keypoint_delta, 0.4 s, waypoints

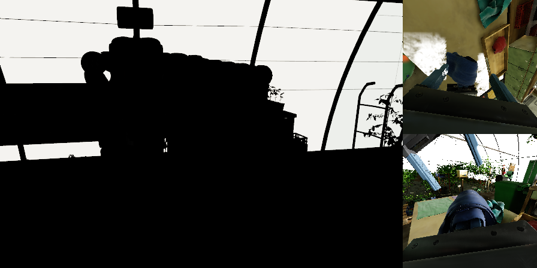R -210 292 1178, 93 0 -36, -35 -26 -90, 4. L -168 223 1198, -18 87 -46, -31 -50 -81, 95. Base. Camera 1282, 0 23 97, 100 -1 0

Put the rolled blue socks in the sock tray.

R500500500499499496502501504 L499511496499496499498500497 B500500500
